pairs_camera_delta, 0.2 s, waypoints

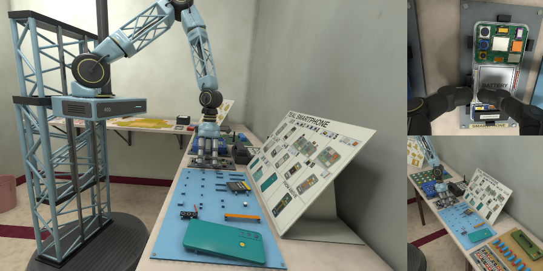R 17 109 890, -6 99 15, -3 15 -99, 5, tips 0 -15 158, 30 122 159, 0 13 160, -30 124 157. Camera 314, 6 -97 -22

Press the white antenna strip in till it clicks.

position x=+0 y=-4 z=-1 grip=+1 thumb thumb_x=+0 thumb_y=+0 thumb_z=+0 index index_x=+0 index_y=+3 index_z=-3 middle middle_x=+0 middle_y=+0 middle_z=+0 ring ring_x=+0 ring_y=-2 ring_z=+1
